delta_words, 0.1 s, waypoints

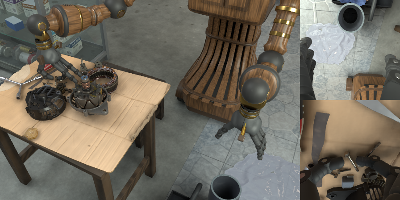R -397 740 932, 8 99 -12, 97 -10 -21, 18, tips 0 -19 129, 23 103 129, 0 17 130, -23 103 129. L 288 786 631, 0 100 0, -88 0 48, 126, tips 0 76 145, 23 -74 147, 0 -74 147, -23 -74 147. Camera 1242, -1 68 74, 100 2 0

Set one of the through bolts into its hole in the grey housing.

R down 1 tipaway 0 close 8t500504500i500500500m500496500r500500500 L right 0
